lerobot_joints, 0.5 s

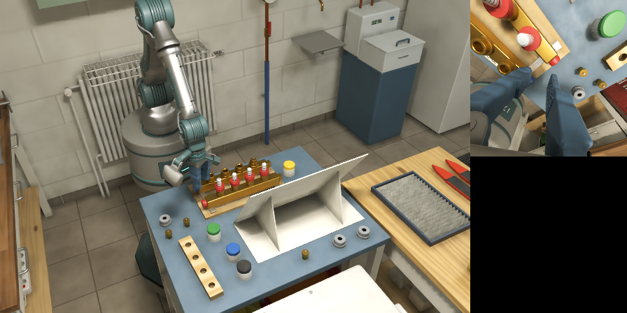R joints -1 22 123 -2 39 151, 451 -2 981, -7 -3 -100, 52 -85 -1, 31. Torso joints 226. Base. Camera 1512 -313 1973, -72 31 -63, 43 90 -5
{"j1.pos": -0.6, "j2.pos": 22.1, "j3.pos": 122.8, "j4.pos": -2.3, "j5.pos": 39.2, "j6.pos": 151.2, "grip.pos": 35, "t1.pos": 226.1, "forward.pos": 0.0, "left.pos": 0.0, "turn_left.pos": 0.0}

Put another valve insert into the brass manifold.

{"j1.pos": 10.5, "j2.pos": 31.1, "j3.pos": 114.7, "j4.pos": -0.2, "j5.pos": 34.5, "j6.pos": 158.0, "grip.pos": 35, "t1.pos": 226.1, "forward.pos": 0.0, "left.pos": -0.1, "turn_left.pos": 0.0}
